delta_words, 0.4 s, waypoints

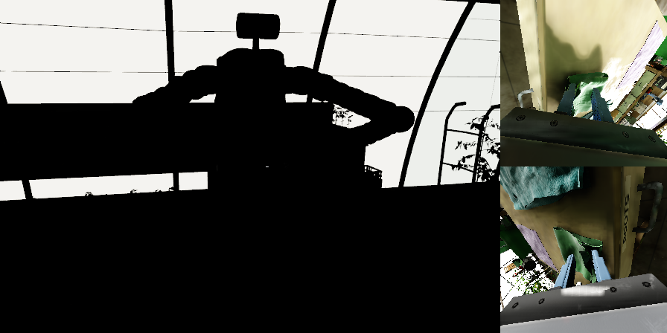R 93 446 1378, 32 73 -61, -16 67 73, 30. L 181 444 1387, -3 73 -68, 17 -67 -72, 30. Base. Camera 1282, 0 23 97, 100 -1 0

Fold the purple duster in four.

R left 5 up 17 away 13 tipaway 1 L left 3 up 17 away 13 tipaway 2 B500500500
